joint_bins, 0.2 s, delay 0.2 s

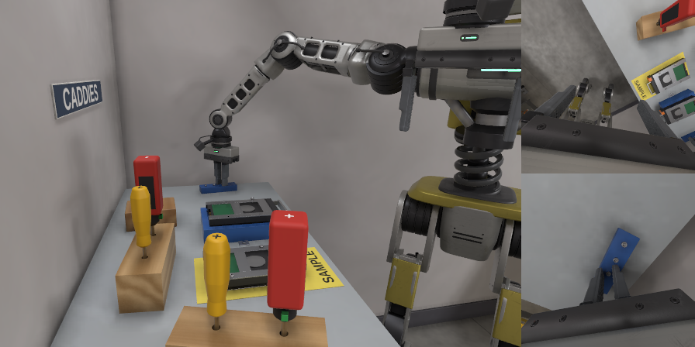R joints 38 106 -106 67 145 -42 -68, 72 -708 32, 0 0 -100, 0 -100 0, 16. L joints 111 5 -91 84 -69 93 -101, 400 -52 316, 0 0 -100, 0 -100 0, 110. Torso joints 441. Base. Camera 914 -29 376, -81 -51 -28, -54 84 2

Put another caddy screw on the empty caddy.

128 128 128 128 128 128 128 0 128 128 128 128 128 128 128 255 128 128 128 128
